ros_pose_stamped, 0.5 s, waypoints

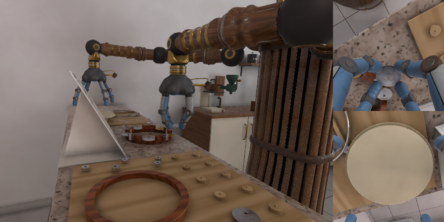R 800 -486 991, 0 0 -100, 89 45 0, 195, tips 0 -110 179, 109 0 179, 0 109 179, -109 0 179. L 544 13 962, -1 0 -100, -30 95 1, 39, tips 0 28 179, 28 0 179, 0 -31 180, -30 -1 179. Base. Camera 864 655 1121, -39 -91 -16, -92 39 3
right_pose: {position: {x: 0.7995, y: -0.4858, z: 0.9911}, orientation: {x: 0.526, y: 0.851, z: -0.001, w: 0.000}}
right_gripper: {position: 0.1954}
right_thumb: {thumb_x: 0.0000, thumb_y: -0.1096, thumb_z: 0.1789}
right_index: {index_x: 0.1094, index_y: 0.0000, index_z: 0.1790}
right_middle: {middle_x: 0.0000, middle_y: 0.1094, middle_z: 0.1790}
right_ring: {ring_x: -0.1094, ring_y: 0.0000, ring_z: 0.1790}
left_pose: {position: {x: 0.5438, y: 0.0127, z: 0.9616}, orientation: {x: 0.151, y: -0.989, z: -0.003, w: 0.004}}
left_gripper: {position: 0.0394}
left_thumb: {thumb_x: 0.0000, thumb_y: 0.0284, thumb_z: 0.1793}
left_index: {index_x: 0.0281, index_y: -0.0001, index_z: 0.1787}
left_middle: {middle_x: -0.0001, middle_y: -0.0307, middle_z: 0.1797}
left_ring: {ring_x: -0.0305, ring_y: -0.0010, ring_z: 0.1791}
base: {forward: 0.0000, left: 0.0000, turn_left: 0.000}

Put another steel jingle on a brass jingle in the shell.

right_pose: {position: {x: 0.7997, y: -0.4859, z: 0.9917}, orientation: {x: 0.526, y: 0.851, z: -0.001, w: 0.000}}
left_pose: {position: {x: 0.5275, y: -0.0833, z: 0.9599}, orientation: {x: 0.079, y: -0.997, z: 0.002, w: 0.000}}
left_gripper: {position: 0.0249}
left_thumb: {thumb_x: 0.0000, thumb_y: 0.0194, thumb_z: 0.1752}
left_index: {index_x: 0.0169, index_y: -0.0002, index_z: 0.1734}
left_middle: {middle_x: -0.0002, middle_y: -0.0163, middle_z: 0.1737}
left_ring: {ring_x: -0.0175, ring_y: 0.0006, ring_z: 0.1732}
